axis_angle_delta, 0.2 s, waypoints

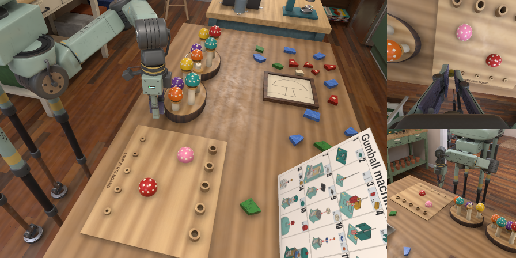R 580 -13 165, -1 -1 -100, 11 -99 1, 11. Base. Camera 759 -581 689, -7 70 -71, 99 15 5

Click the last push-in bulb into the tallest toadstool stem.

position: 1.6 5.3 1.3; rotation: 0.24 -0.21 0.95 1.6; gripper: 0.0
